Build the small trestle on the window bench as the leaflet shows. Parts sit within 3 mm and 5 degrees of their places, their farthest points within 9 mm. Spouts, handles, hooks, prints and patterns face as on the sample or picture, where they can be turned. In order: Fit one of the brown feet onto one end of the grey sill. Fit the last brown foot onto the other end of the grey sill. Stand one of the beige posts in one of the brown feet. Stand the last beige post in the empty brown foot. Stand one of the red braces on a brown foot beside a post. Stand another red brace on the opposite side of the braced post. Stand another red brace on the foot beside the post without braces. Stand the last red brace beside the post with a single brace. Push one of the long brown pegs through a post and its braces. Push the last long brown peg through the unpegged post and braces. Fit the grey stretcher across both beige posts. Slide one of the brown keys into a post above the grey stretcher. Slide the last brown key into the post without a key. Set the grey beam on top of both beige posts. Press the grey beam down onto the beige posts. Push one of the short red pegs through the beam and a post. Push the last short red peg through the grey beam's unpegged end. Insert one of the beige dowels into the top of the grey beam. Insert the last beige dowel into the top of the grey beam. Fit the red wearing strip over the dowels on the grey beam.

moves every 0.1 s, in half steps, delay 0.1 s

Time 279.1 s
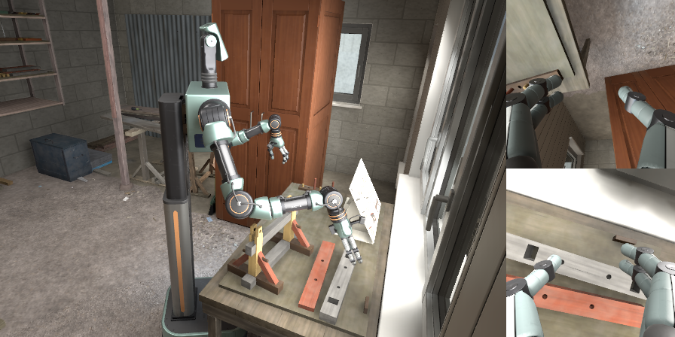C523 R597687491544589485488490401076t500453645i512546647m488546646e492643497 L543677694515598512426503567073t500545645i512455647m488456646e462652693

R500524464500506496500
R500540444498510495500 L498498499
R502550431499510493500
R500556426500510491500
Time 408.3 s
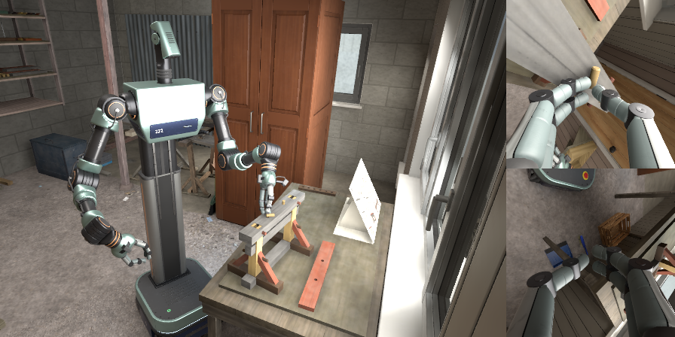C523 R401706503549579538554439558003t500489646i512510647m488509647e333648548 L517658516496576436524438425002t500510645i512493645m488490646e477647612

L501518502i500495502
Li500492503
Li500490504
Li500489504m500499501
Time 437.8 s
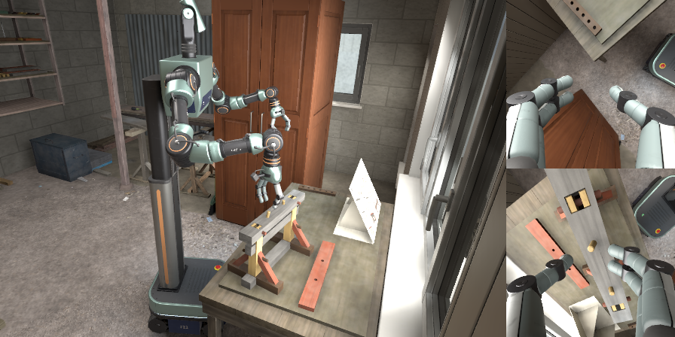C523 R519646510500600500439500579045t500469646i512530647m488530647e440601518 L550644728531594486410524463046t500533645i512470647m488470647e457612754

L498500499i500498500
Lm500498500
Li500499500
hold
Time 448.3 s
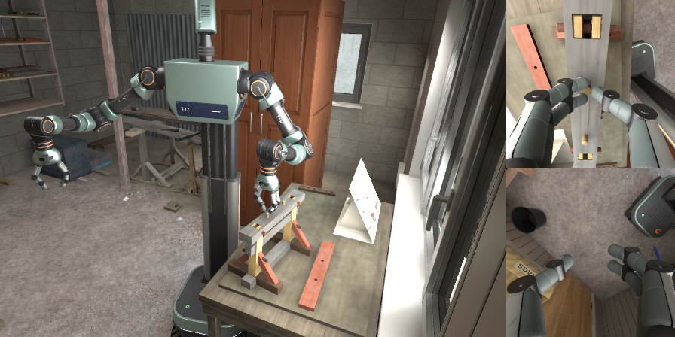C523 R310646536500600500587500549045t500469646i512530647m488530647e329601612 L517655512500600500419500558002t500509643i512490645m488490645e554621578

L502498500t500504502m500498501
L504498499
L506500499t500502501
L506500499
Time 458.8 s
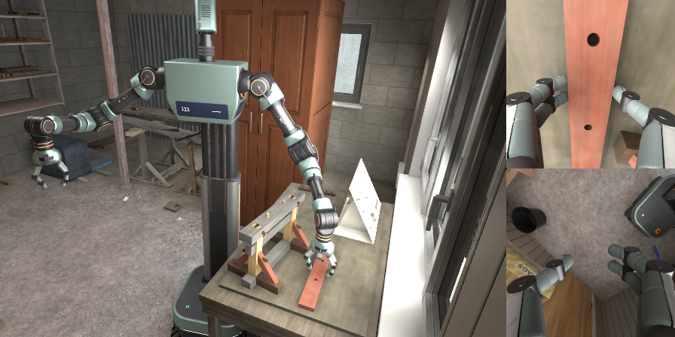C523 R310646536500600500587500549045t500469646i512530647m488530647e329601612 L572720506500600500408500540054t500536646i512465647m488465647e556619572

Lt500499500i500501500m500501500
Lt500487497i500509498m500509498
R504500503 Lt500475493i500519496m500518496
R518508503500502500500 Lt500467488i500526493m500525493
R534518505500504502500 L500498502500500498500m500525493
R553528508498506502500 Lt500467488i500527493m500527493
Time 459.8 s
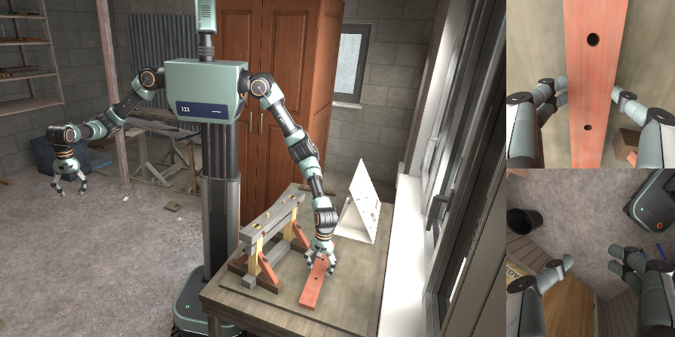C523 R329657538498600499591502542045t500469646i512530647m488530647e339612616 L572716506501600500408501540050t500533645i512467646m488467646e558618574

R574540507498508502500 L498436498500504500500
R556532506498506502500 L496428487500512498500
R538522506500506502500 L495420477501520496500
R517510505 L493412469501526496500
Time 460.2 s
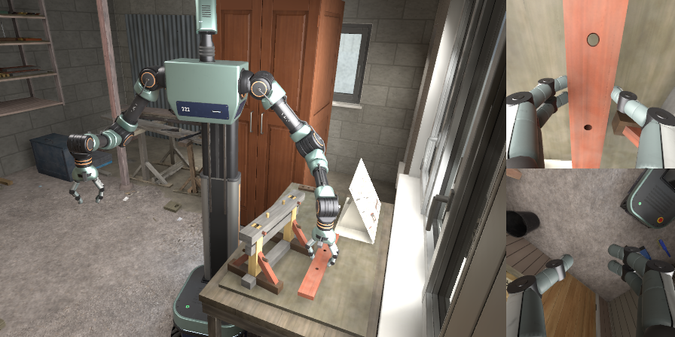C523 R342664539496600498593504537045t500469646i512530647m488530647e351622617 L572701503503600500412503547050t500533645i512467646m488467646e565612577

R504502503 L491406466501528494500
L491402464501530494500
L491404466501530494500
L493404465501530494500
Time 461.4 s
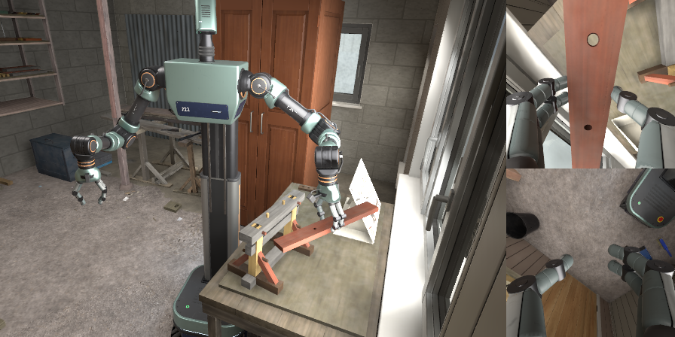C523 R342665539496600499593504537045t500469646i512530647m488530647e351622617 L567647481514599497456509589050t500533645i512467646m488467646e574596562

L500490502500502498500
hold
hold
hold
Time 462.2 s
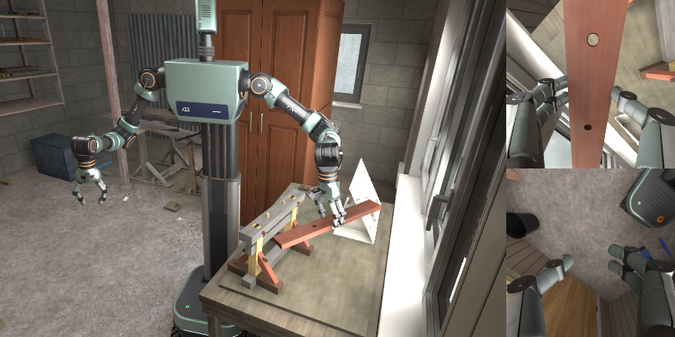C523 R342665539496600499593504537045t500469646i512530647m488530647e351622617 L567646481515599497457509590050t500533645i512467646m488467646e574596561

hold
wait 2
B501498502
B503492509
B507482519
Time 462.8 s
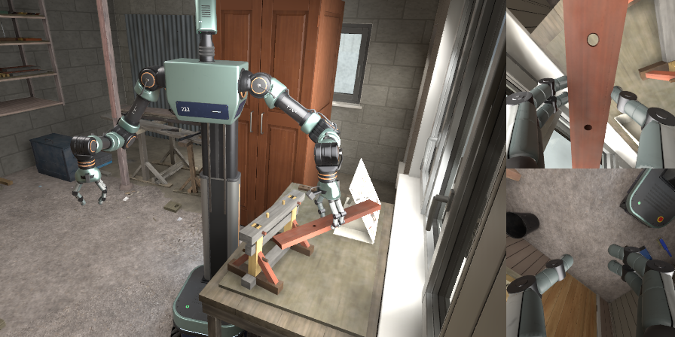C523 R342665537496600498592504538045t500469646i512530647m488530647e350622616 L568646482515599497456509589050t500533645i512467646m488467646e573596562

B512472528
B516464536
B519456545
B522450552
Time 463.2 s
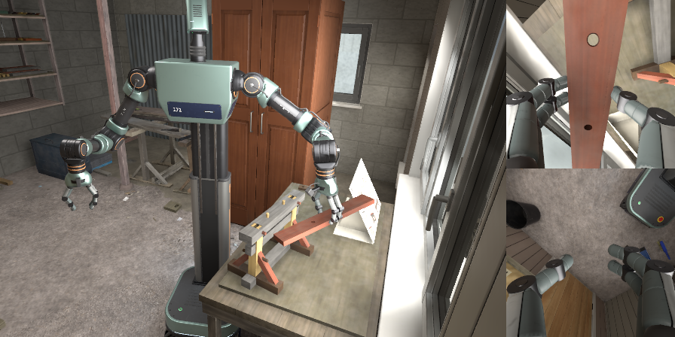C523 R335665523496600498588504548045t500469646i512530647m488530647e335622602 L565646491515599498447510584050t500533645i512467646m488467646e562596571

B525444559
B526443561
B528439565
B529438566
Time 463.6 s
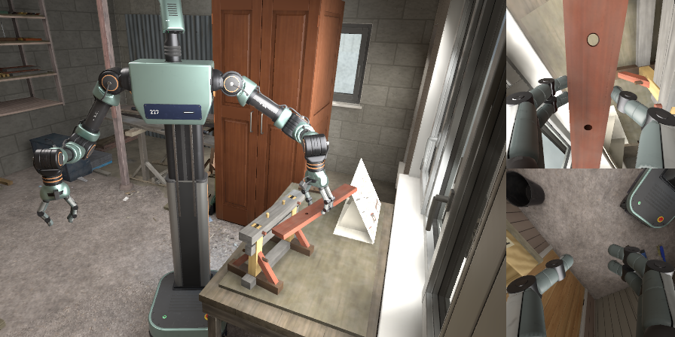C523 R329665496497600497578504563045t500469646i512530647m488530647e314623573 L560646507515599501433510573050t500533645i512467646m488467646e543596585

B529438567
L496496500 B527441563
B525444560
B524447556
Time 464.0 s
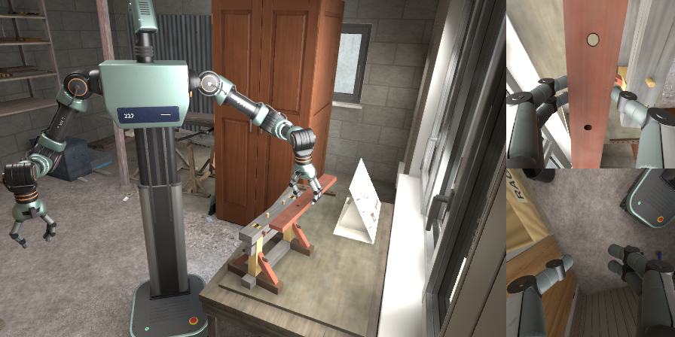C523 R326665466497600497564504577045t500469646i512530647m488530647e297623539 L551646522515599504420510559050t500533645i512467646m488467646e519596596

B521453549
B518460543
B514468535
B510475526
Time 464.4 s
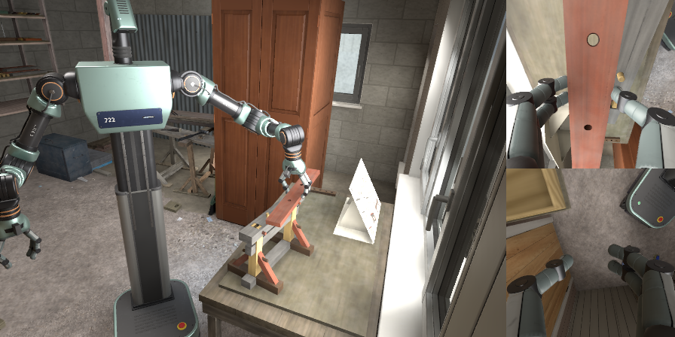C523 R329665445498600497553504585045t500469646i512530647m488530647e290622515 L544646532514599506412510547050t500533645i512467646m488467646e503596600

B506485516
hold
hold
hold
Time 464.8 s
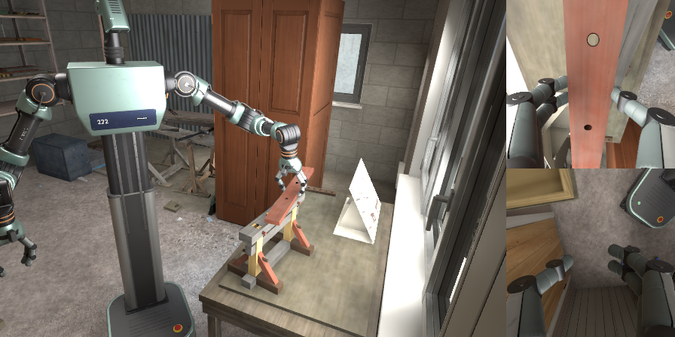C523 R329665441498600497551504586045t500469646i512530647m488530647e289622509 L542645533514599507411510545050t500533645i512467646m488467646e499596601

hold
hold
hold
hold
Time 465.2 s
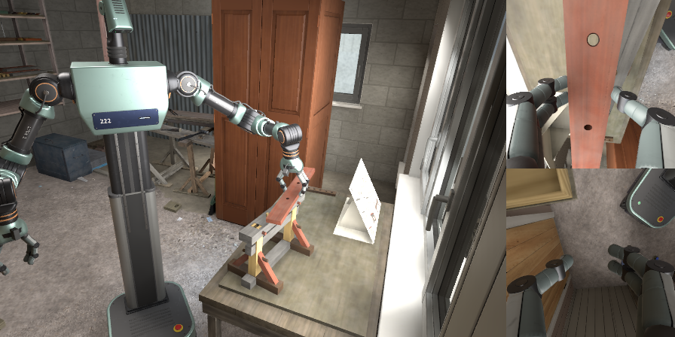C523 R330665442498600496551504586045t500469646i512530647m488530647e289623510 L543646534514599507411509545050t500533645i512467646m488467646e499596601

hold
hold
hold
L483498494498504504500
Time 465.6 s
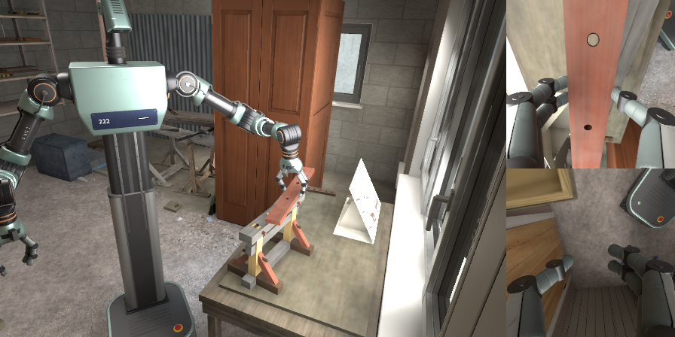C523 R330665442498600496551504586045t500469646i512530647m488530647e289622510 L543646534514599507411510545050t500533645i512467646m488467646e499596601

L465500484497508508500
L445502472494512511500
L437502466494516514500
L440504469494514514500
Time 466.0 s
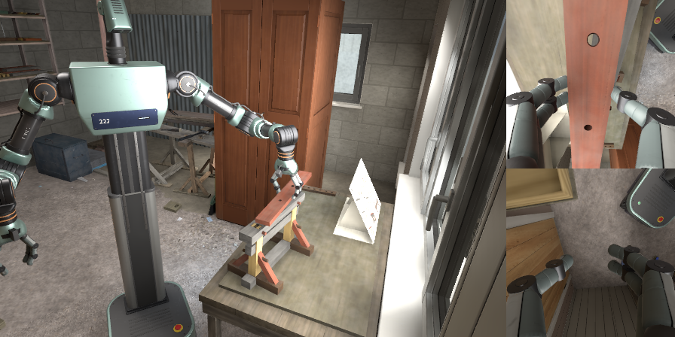C523 R330665442498600496551504586045t500469646i512530647m488530647e289623510 L533647528506600502415504552050t500533645i512467646m488467646e497600599

L452506476494512511500
L471516487
L487522495
L496514501
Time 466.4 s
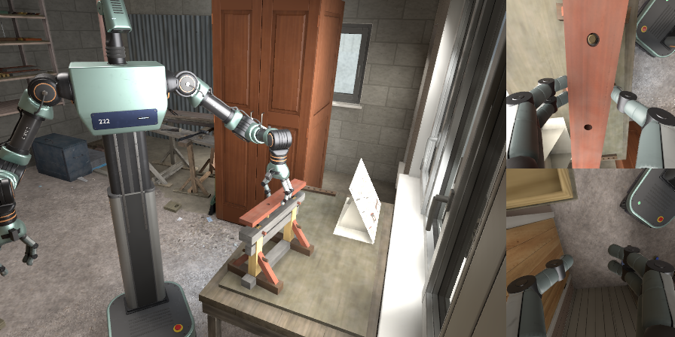C523 R330665442498600496551504586045t500469646i512530647m488530647e289622510 L526651524501600500418501557050t500533645i512467646m488467646e494604597

hold
hold
hold
hold
L500504503
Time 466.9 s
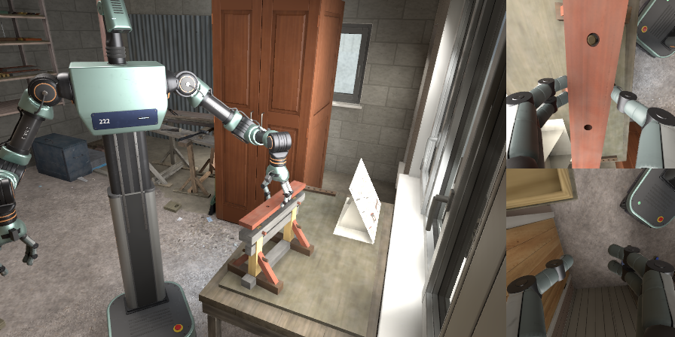C523 R330665442498600496551504586045t500469646i512530647m488530647e289622510 L526652524501600500418501557050t500533645i512467646m488467646e494605597

L500510503
L499510501
L499506501500502500500
L499506501
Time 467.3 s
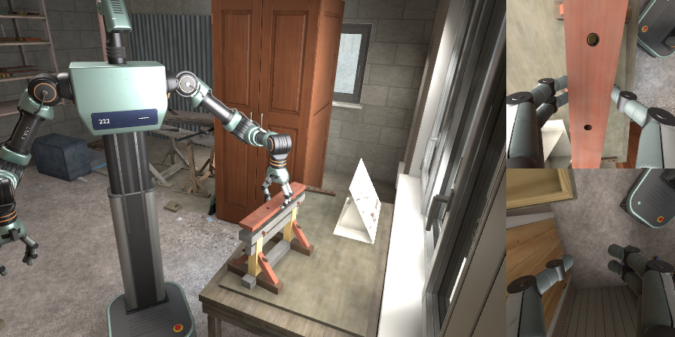C523 R330665442498600496551504586045t500469646i512530647m488530647e289622510 L527654524501600500418501557050t500533645i512467646m488467646e493606596

L499506501500500500500
L499506501
L499508501
hold
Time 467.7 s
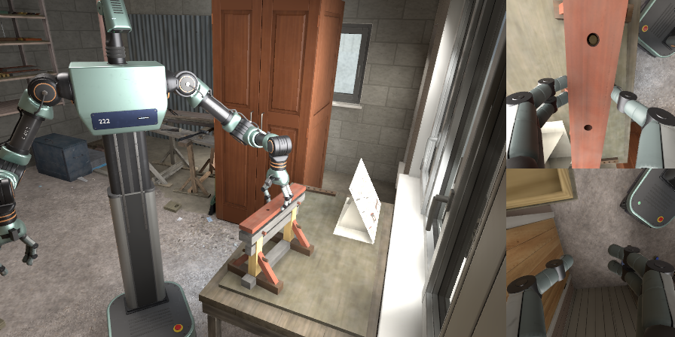C523 R330665442498600496551504586045t500469646i512530647m488530647e289622510 L527656524501600500418501557050t500533645i512467646m488467646e492607596

hold
hold
L498504504
L500512506497500500500
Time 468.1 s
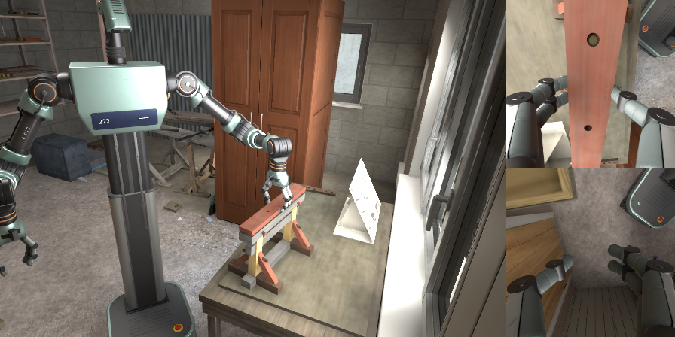C523 R330665442498600496551504586045t500469646i512530647m488530647e289622510 L527656524501600500418501557050t500533645i512467646m488467646e492607596

L498516504
L498514504
L498514504
L500518503
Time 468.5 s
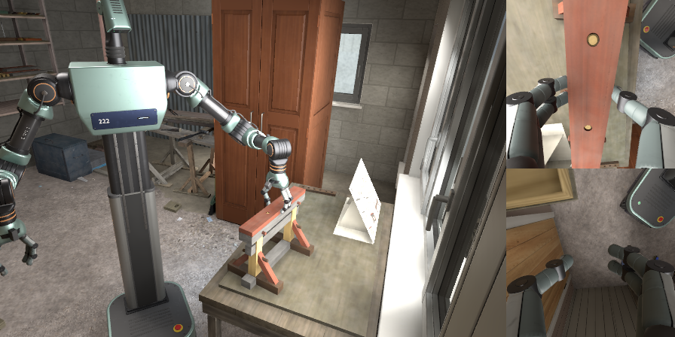C523 R330665442498600496551504586045t500469646i512530647m488530647e289622510 L527659524501600499418502557049t500533645i512466646m488466646e491608596

Lt500469489m500527492
hold
L500516503500500503500
hold
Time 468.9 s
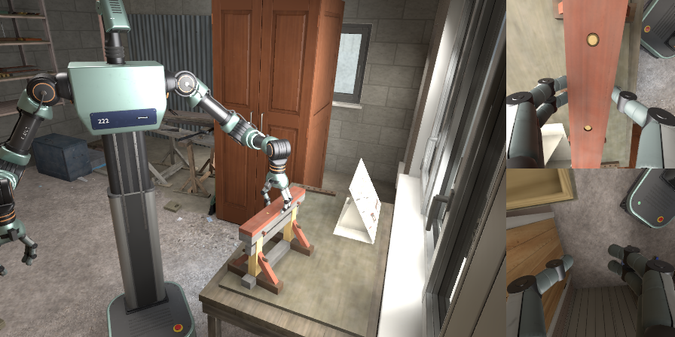C523 R329665442498600496551504586045t500469646i512530647m488530647e289623510 L527659524501600499418502557049t500533645i512467646m488467646e491608596

hold
L498508504t500475493i500520496m500520496
L498500504500500500500t500491498i500507499m500507499
Lt500501500i500499500m500499500
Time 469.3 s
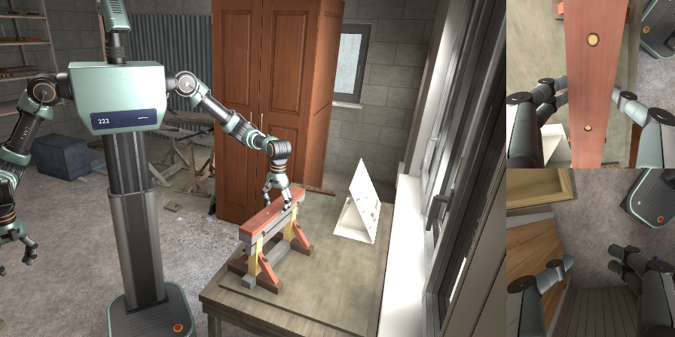C523 R330665442498600496551504586045t500469646i512530647m488530647e289623510 L527659524501600499418501557050t500533645i512466647m488466646e491608596

Lt500502500i500498500m500498500
L498500504t500503500i500497500m500497500
L497496503t500503500i500496500m500496500
L497478503t500509500i500492500m500492500
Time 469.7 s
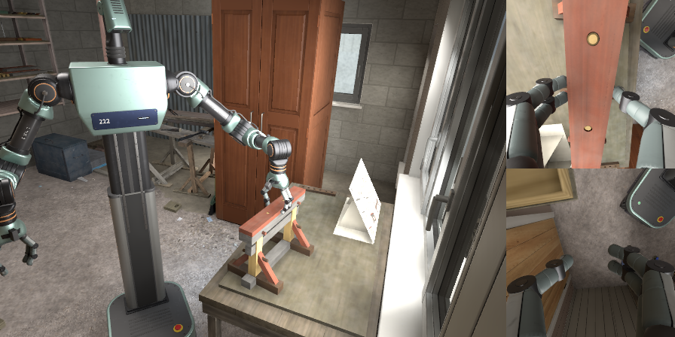C523 R330665442498600496551504586045t500469646i512530647m488530647e289623510 L527659525501600499418501557057t500537645i512463646m488463646e492607597

L499458501t500508501
L501446499
L503438494499500499500
L507432485496500498500
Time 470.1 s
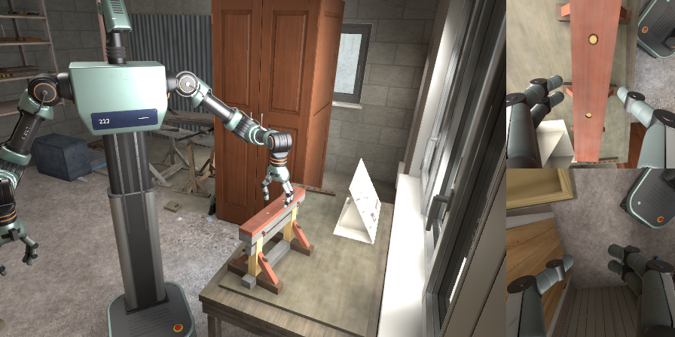C523 R330665442498600496551504586045t500469646i512530647m488530647e289622510 L527648524501600498418502557071t500545646i512456647m488456646e495603597

L512432475494500497500
L512442475493500496500
L509456480
L504476493
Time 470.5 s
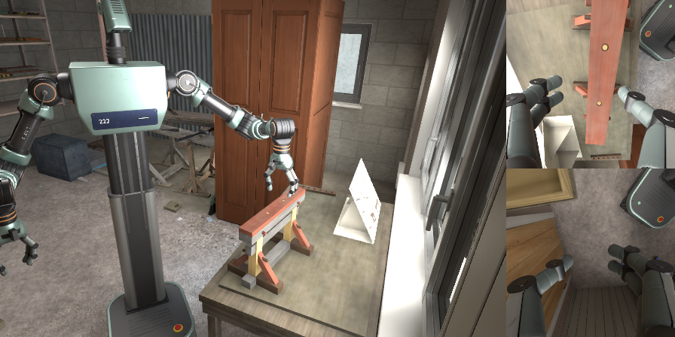C523 R330665442498600496551504586045t500469646i512530647m488530647e289622510 L530636519504600494418506557072t500545646i512456646m488456646e498600593

hold
L499498501
L499498501499500499500
hold
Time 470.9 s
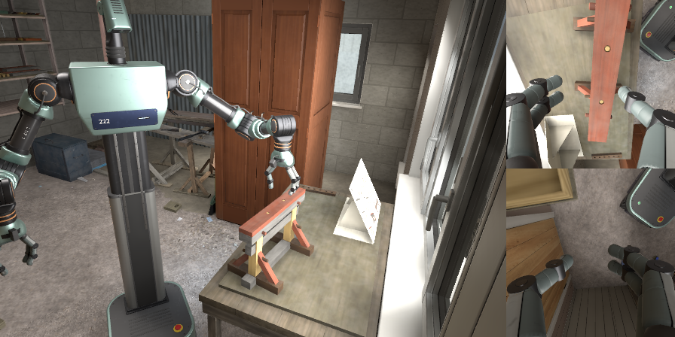C523 R330665442498600496551504586045t500469646i512530647m488530647e289622510 L530635518504600494418506557072t500545646i512456646m488456646e498600592

hold
L482514501497500497500t500504500i500496500m500496500
L465528501493500490500
L456534500488498481500
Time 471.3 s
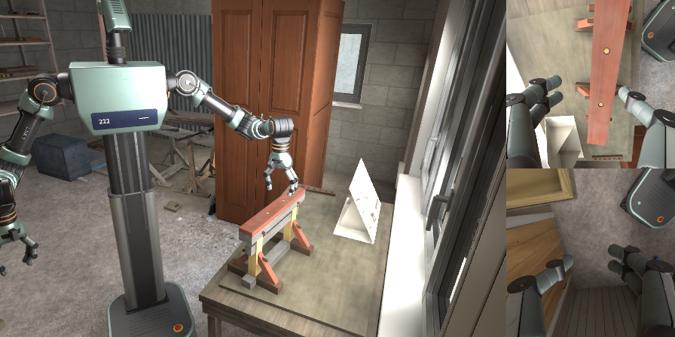C523 R330665442498600496551504586045t500469646i512530647m488530647e289622510 L527639518507599492418511557077t500548646i512454647m488454646e497601596

L455536502482498476500
L456534503479500473500
L460530502479500470500
L467526501479498470500
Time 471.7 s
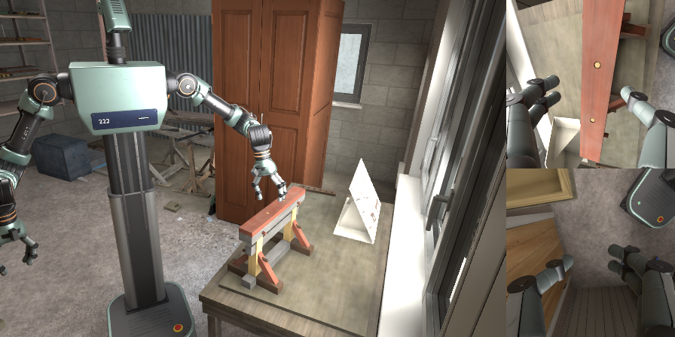C523 R330665442498600496551504586045t500469646i512530647m488530647e289622510 L518646517528594478423535553079t500549646i512453646m488453646e493602608

L470524501478498471500
L472522499477500470500
L473520501478500471500
L474518502478498471500
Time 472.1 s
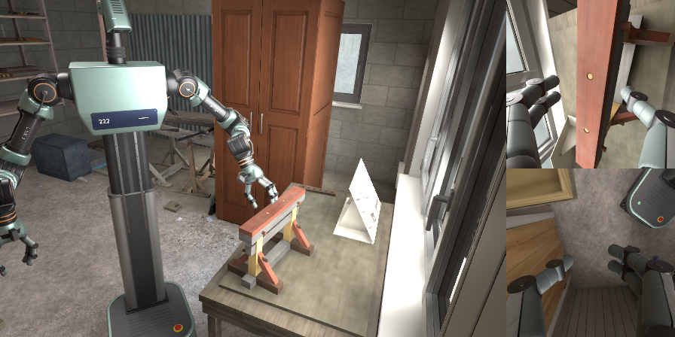C523 R330665442498600496551504586045t500469646i512530647m488530647e289623510 L513651517547581464433559545079t500549646i512453646m488453646e480610617

L479518504479498470500
L480518502479498470500
L482516501479498470500
L482516501479498470500
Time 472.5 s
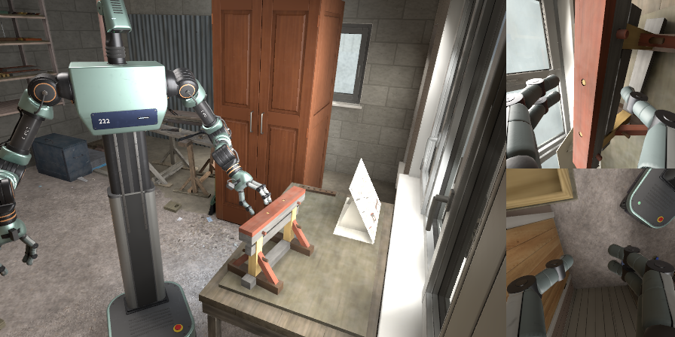C523 R330665442498600496551504586045t500469646i512530647m488530647e289623510 L509655516563562454447578533079t500549646i512453646m488453646e457621622

L483516502479498470500
L484514504481498471500
L486514503482498473500
L487512501484500477500
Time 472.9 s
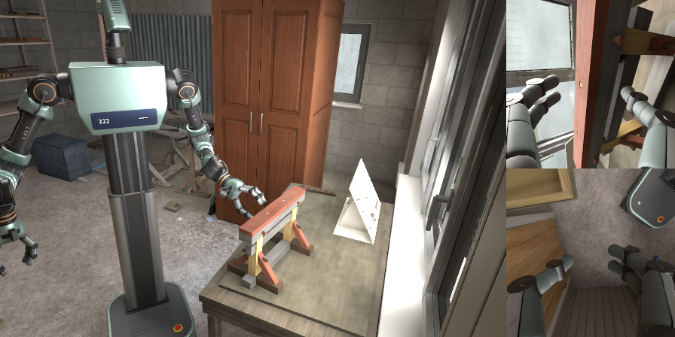C523 R330665442498600496551504586045t500469646i512530647m488530647e289623510 L506658516575540448465591520079t500549646i512453646m488453646e436625622

L489510503486500480500
L491508503488500481500
L491508503489498483500
L493506501489498486500
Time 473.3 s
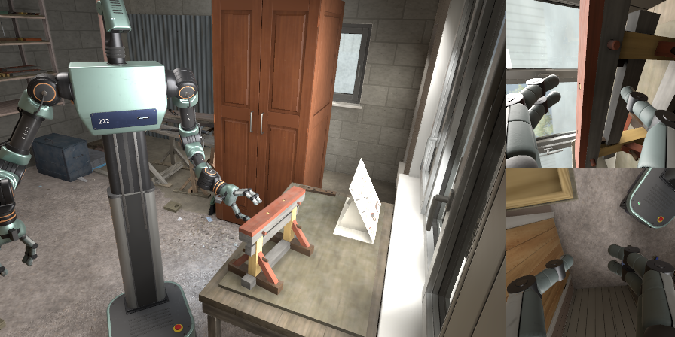C523 R330665442498600496551504586045t500469646i512530647m488530647e289623510 L503660516580525445478597511079t500549646i512453646m488453646e427626620

L494504500490500487500
L496502501495502491500
hold
hold
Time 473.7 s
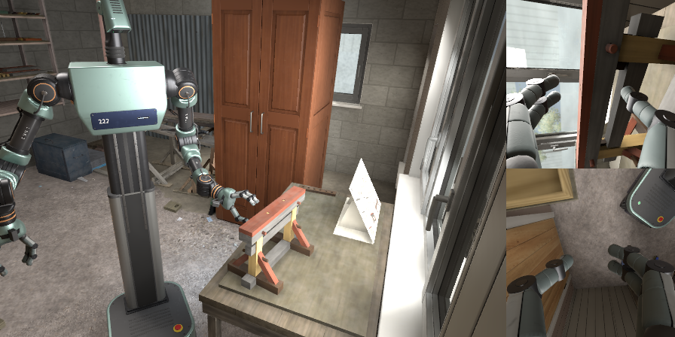C523 R330665442498600496551504586045t500469646i512530647m488530647e289623510 L502661516581517443484598507079t500549646i512453646m488453646e425627619

hold
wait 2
L503498503
hold
L503498503
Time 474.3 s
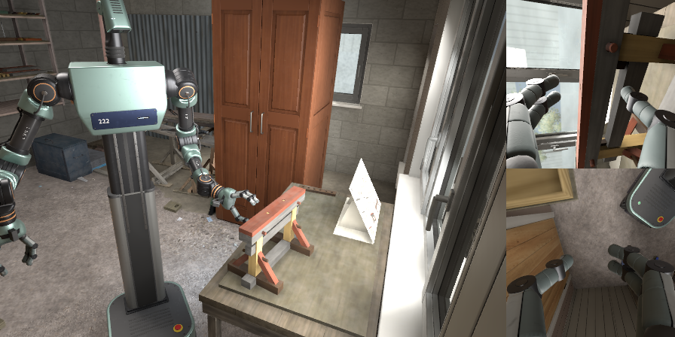C523 R330665442498600496551504586045t500469646i512530647m488530647e289623510 L503660516581517443484598507079t500549646i512453646m488453646e426627619

hold
hold
L509500497
L517502489
L523504486
